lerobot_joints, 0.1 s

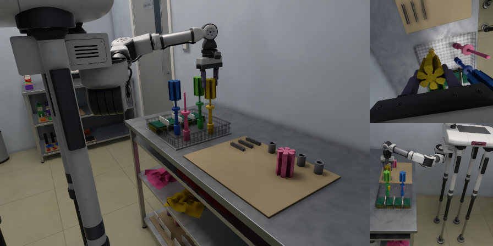R joints -67 107 82 91 73 97 64, 742 178 251, 1 1 -100, -100 0 -1, 53. Torso joints 628. Base. Camera 66 -739 471, 47 81 -33, 85 -52 -5
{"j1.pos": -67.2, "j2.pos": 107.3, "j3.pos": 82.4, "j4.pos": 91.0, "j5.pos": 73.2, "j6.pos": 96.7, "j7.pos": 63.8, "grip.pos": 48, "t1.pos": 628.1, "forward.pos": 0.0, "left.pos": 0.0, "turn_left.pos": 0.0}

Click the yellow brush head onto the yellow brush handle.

{"j1.pos": -66.8, "j2.pos": 108.0, "j3.pos": 81.8, "j4.pos": 90.3, "j5.pos": 72.7, "j6.pos": 97.5, "j7.pos": 64.0, "grip.pos": 38, "t1.pos": 628.5, "forward.pos": -0.1, "left.pos": 0.0, "turn_left.pos": 0.0}
